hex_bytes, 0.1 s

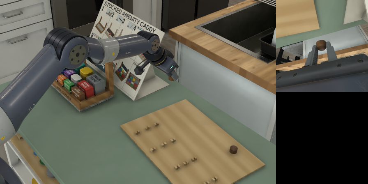R 130 809 1229, 45 82 36, -64 0 77, 25. Base. Camera 963, 0 59 81, 100 0 0

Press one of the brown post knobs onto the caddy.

81593474F7C47FF7A4FFC800800800
